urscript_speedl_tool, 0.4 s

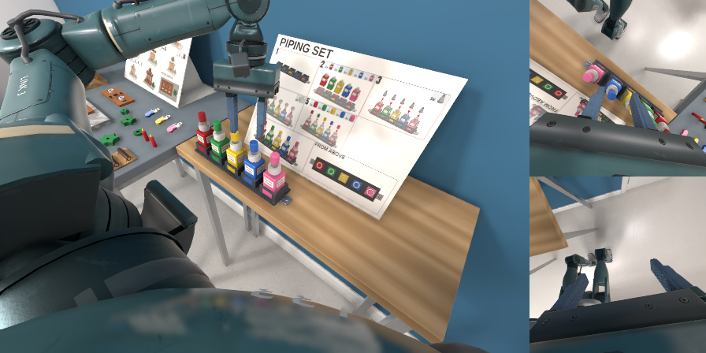R 415 188 -106, 0 100 0, 75 0 -67, 110. L -36 265 395, -5 98 -17, -96 0 28, 45. Base. Camera 430, 0 72 70, 100 0 0

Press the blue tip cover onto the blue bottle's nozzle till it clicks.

speedl(in_tool([0.000, 0.000, 0.000, 0.00, 0.00, 0.00]), a=5) # right
rq_move(0) # right
speedl(in_tool([0.028, 0.008, -0.045, 0.00, 0.00, 0.00]), a=5) # left
rq_move(151) # left
set_base([0.000, 0.000, 0.000])
